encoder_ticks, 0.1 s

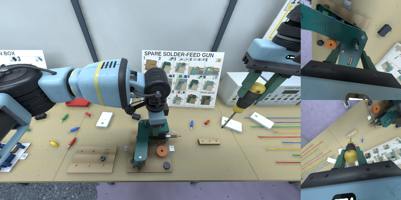R joints 140 55 -83 114 -67 108 -98, 420 -263 302, -1 1 -100, 34 94 0, 31. L joints 120 11 -94 97 -89 86 3, 451 -15 101, 1 1 -100, 99 12 1, 62. Torso joints 392. Base. Head 0 45. Camera 201 0 498, 71 0 -71, 0 -100 0
3638,2677,1108,3340,1286,3271,937,31,3408,2175,978,3154,1032,3032,2079,62,392,0,0,2048,2047,2560

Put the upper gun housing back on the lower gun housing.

3639,2677,1109,3340,1286,3272,937,0,3395,2179,970,3166,1020,3023,2017,56,392,0,0,2048,2047,2559
